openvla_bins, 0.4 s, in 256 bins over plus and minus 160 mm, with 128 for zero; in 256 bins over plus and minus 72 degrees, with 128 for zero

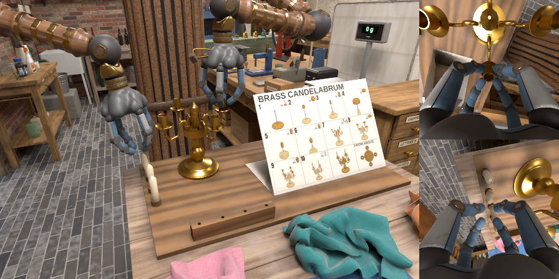R -218 19 817, 21 91 36, 79 6 -61, 33, tips 0 -27 179, 27 0 179, 0 26 179, -26 0 179. L 40 -133 892, 0 91 42, -99 -7 15, 32, tips 0 26 179, 27 0 179, 0 -26 178, -26 0 179. Base. Camera 515, -4 -90 -44

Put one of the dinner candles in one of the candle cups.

128 128 128 128 128 128 44 128 128 128 128 128 128 128 128 128 128 128 128 128 128 128 128 128 128 35 128 124 128 123 128 127 128 131 128 132 128 127 128 128 128
